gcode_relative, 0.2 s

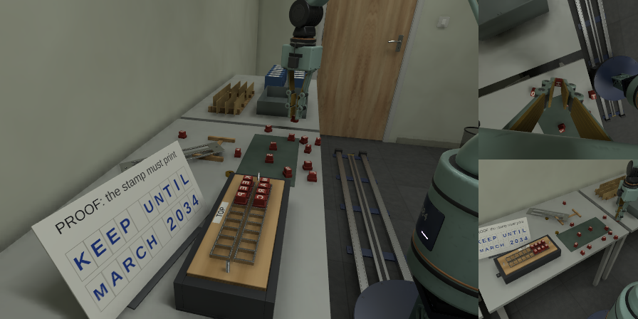R 533 -360 83, 0 0 -100, -88 48 0, 18. Base. Camera 511 770 413, 18 -88 -43, -98 -22 3

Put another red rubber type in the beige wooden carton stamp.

G91 G1 X0.0 Y0.0 Z0.0 A0.0 B0.0 C0.0 S8.8
M100 (base) 0.0 4.5 0.0
